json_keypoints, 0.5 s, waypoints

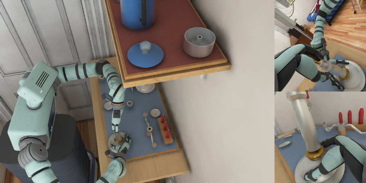R 474 -83 36, -41 76 -50, 86 51 7, 81, tips 13 -8 103, 20 89 104, 5 89 105. L 473 -82 186, 0 1 -100, 9 100 1, 40, tips 12 -13 104, 20 -66 105, 5 -66 105. Base. Camera 571 -737 1273, 1 63 -78, 100 -5 -3
{"right": {"points": [523.8, -174.1, 95.6, 431.0, -108.7, 32.1, 517.1, -57.1, 39.1], "thumb": [13.0, -7.7, 103.0], "index": [20.2, 89.2, 104.3], "middle": [5.1, 89.4, 105.3]}, "left": {"points": [473.4, -83.0, 306.0, 475.8, -52.1, 186.3, 470.6, -112.0, 185.8], "thumb": [12.5, -13.0, 104.0], "index": [20.1, -65.6, 105.1], "middle": [5.4, -65.8, 104.7]}, "base": [0.0, 0.0, 0.000]}

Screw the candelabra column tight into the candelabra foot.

{"right": {"points": [523.8, -174.6, 93.9, 431.1, -109.1, 30.4, 517.0, -57.7, 37.2], "thumb": [9.5, -4.9, 103.2], "index": [20.0, 88.6, 104.8], "middle": [4.4, 86.0, 106.2]}, "left": {"points": [472.2, -82.9, 302.5, 448.7, -63.0, 182.7, 494.8, -101.7, 182.3], "thumb": [12.6, -12.8, 104.0], "middle": [5.4, -65.9, 104.7]}, "base": [0.0, -0.2, 0.000]}
